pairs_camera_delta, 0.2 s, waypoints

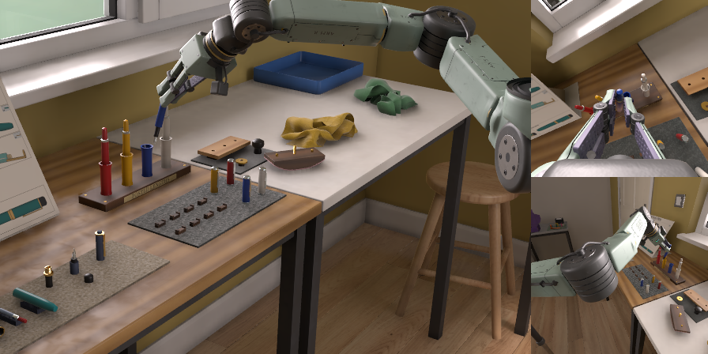R -179 -158 1680, -63 49 61, 73 11 67, 12. Base. Camera 680, 4 -93 -37

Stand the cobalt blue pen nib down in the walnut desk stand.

position x=-36 y=-2 z=+27 rotation rx=+16.9 ry=-12.6 rz=-15.7 grip=-12 | base forward=+1 left=+0 turn_left=+0.0
